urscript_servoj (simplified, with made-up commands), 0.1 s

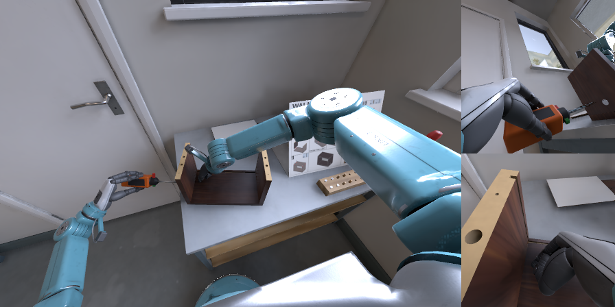R joints 93 19 -115 96 59 -51 140, 499 3 816, -12 61 -78, 72 -49 -49, 0, tips 21 44 80, 17 53 126, 6 43 74. L joints 22 14 12 61 120 -71 -89, 545 220 842, 44 -82 -36, -46 14 -88, 38, tips 7 -11 127, 19 -66 129, 2 -62 133. Torso joints 279. Base. Head -16 48. Camera 156 -22 1332, 64 -18 -74, -27 -96 0
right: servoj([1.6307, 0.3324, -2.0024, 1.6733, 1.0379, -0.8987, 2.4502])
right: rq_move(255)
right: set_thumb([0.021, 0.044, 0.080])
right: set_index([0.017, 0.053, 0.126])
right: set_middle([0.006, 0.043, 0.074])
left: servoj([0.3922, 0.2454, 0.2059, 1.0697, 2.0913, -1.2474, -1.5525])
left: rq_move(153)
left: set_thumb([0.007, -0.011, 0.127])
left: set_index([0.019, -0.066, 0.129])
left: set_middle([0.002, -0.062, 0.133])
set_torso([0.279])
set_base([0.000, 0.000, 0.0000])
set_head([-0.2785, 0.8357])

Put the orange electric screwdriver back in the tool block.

right: set_thumb([0.021, 0.045, 0.080])
right: set_index([0.017, 0.048, 0.125])
left: servoj([0.3910, 0.2455, 0.2060, 1.0722, 2.0918, -1.2471, -1.5522])
left: rq_move(193)
left: set_thumb([0.009, -0.030, 0.127])
left: set_index([0.019, -0.057, 0.128])
left: set_middle([0.003, -0.052, 0.130])
set_base([0.000, 0.000, 0.0006])
set_head([-0.2811, 0.8351])
